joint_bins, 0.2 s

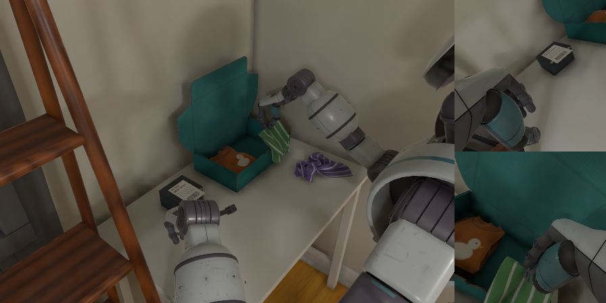R joints 49 21 -2 99 22 -89 3, 787 -334 160, 0 0 -100, 100 3 0, 0, tips 22 53 150, 31 70 154, 6 68 153. L joints 29 53 -12 126 41 -72 26, 605 311 144, 5 -2 -100, -98 19 -5, 29, tips 21 -33 153, 30 -83 154, 6 -83 154. Torso joints 496. Base. Camera 7 776 999, 55 -60 -58, -74 -67 -1

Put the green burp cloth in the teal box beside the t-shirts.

131 127 126 119 127 134 126 0 128 128 128 128 128 128 128 128 128 128 128 128 128 128 128 128 63 128 128 128 128 128 128 128 128 128 128 128 128 128
